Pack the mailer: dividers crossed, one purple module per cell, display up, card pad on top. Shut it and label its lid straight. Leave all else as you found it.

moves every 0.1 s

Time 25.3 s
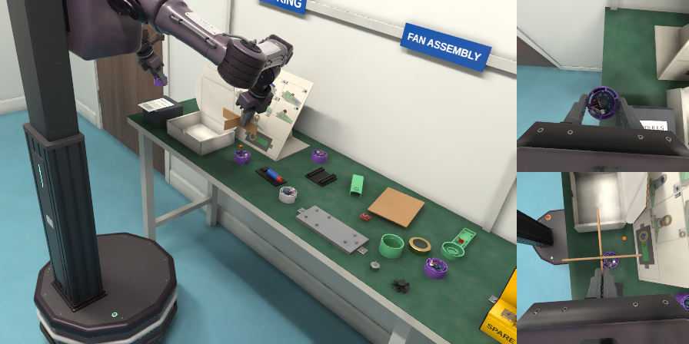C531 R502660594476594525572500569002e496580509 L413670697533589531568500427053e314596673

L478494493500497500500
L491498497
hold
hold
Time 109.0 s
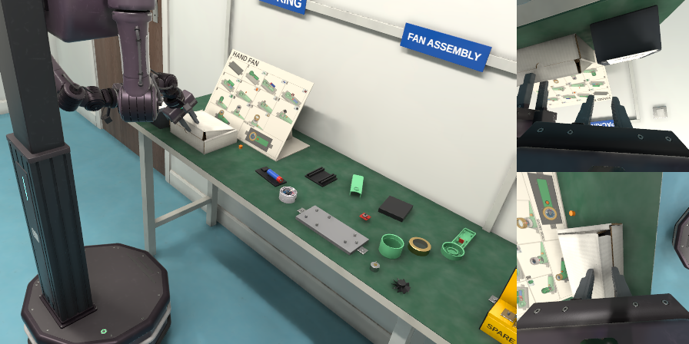C531 R456681623536586535438550440030e434614519 L416664642577517561445469578030e315602624

R499501497490500512500 L491498504513509510500
R498502497491500510500 L491499504512509510500
R497504496493500508500 L490499504512508510500
R495508495 L490499504513508510500
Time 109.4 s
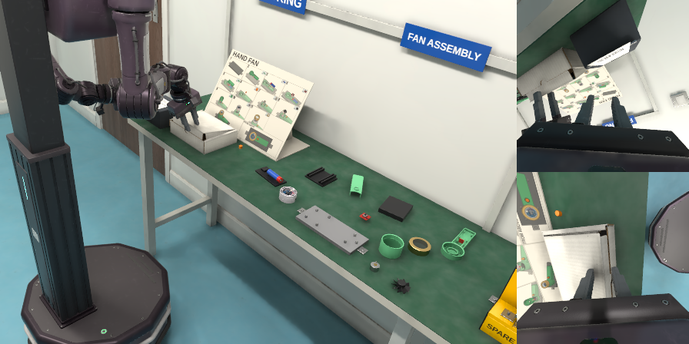C531 R456681622523595522432532434031e432614524 L412664645582519554462447576030e311597631

R493512493 L490499504513509510500
R493513493 L490499504514509508500
R495512494 L491498504515509506500
R497507496500500501500 L491498504515509506500
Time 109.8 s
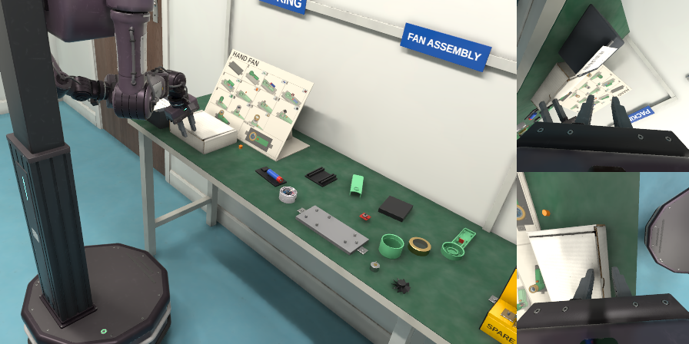C531 R454686620522595522432531434031e430614523 L408663647586520547481428566030e309592638

L491498505514509506500
L491499505514509506500
L491499504515509506500
L490498504515509507500
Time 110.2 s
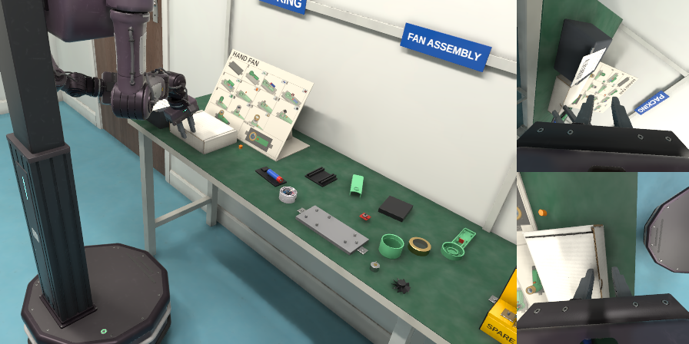C531 R453687620521595521431530434031e430614522 L404663649590519539495415553030e307587643

L490498504515509507500
L490499503515509506500
L491499503514509505500
L492499504513508505500
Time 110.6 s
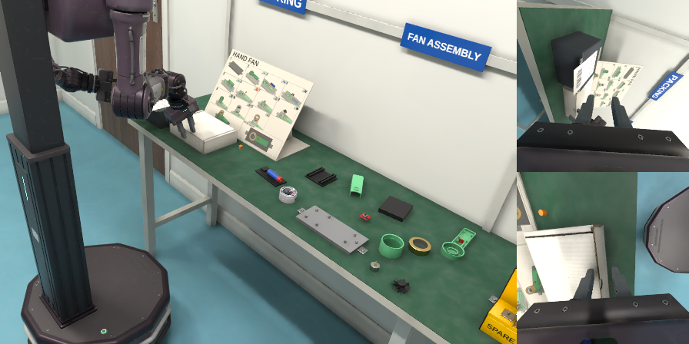C531 R453687620521595521431530434031e430614522 L399663651593521530512405529030e306582648

L493499503511507505500
L495499501506504503500
hold
hold
